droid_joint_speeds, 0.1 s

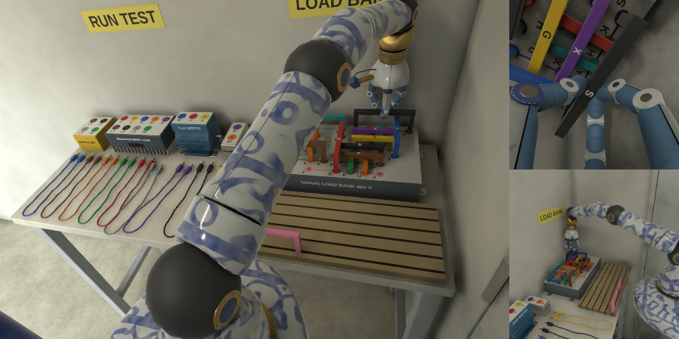R joints 19 64 -5 38 8 74 -23, 682 -223 120, 9 2 -100, 100 0 9, 4, tips 0 -15 145, 4 6 143, -6 5 142. Torso joints 540. Base. Camera -96 -185 645, 68 31 -67, 27 -95 -17

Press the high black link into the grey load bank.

[0.01, 0.01, 0.02, 0.07, 0.03, -0.12, -0.02, 0.69, 0.000, 0.000, 0.000, 0.000, 0.000, 0.000, 0.000, 0.000, 0.000, 0.000, 0.000, 0.000, 0.00]
